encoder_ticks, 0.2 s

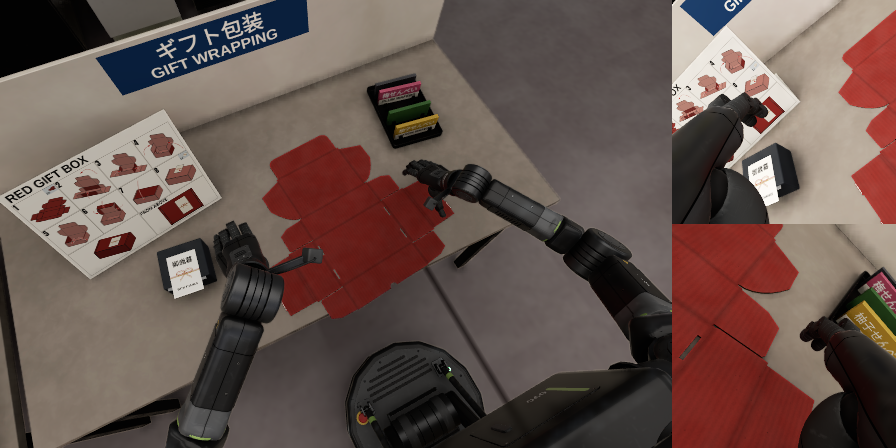R joints 41 32 -46 81 33 -62 28, 569 -220 844, -5 -1 -100, 99 11 -5, 96, tips 15 -37 106, 21 130 107, 4 130 108, -13 130 104, -31 125 83. L joints 63 55 -45 113 56 -92 46, 486 274 1105, -2 0 -100, -100 -3 2, 96, tips 15 36 106, 21 -130 107, 4 -131 108, -13 -131 104, -30 -124 84. Torso joints 368. Base. Camera 233 237 1818, 34 -18 -92, -44 -90 1
2511,2417,1526,2966,2423,1343,2369,96,15,-37,106,21,130,107,4,130,108,-13,130,104,-31,125,83,2770,2675,1534,3337,2685,1001,2568,96,15,36,106,21,-130,107,4,-131,108,-13,-131,104,-30,-124,84,368,0,0,2048

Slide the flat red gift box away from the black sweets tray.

2505,2411,1524,2950,2418,1359,2366,96,15,-36,107,21,130,107,4,130,108,-13,130,104,-31,125,84,2701,2656,1493,3330,2604,1066,2605,96,15,37,106,21,-130,107,4,-131,108,-13,-131,105,-31,-125,84,368,0,0,2048
